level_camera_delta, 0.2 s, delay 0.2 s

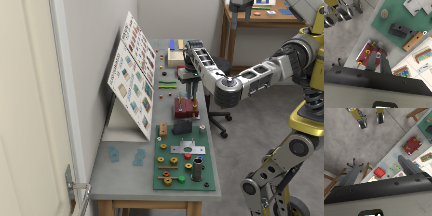R 349 526 1572, 0 100 0, -62 0 -78, 110. L 130 758 1339, 0 100 0, -93 0 -37, 14. Camera 889, 1 52 85, 100 -1 0

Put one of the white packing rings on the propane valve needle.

R500500500 L520494539500500500487
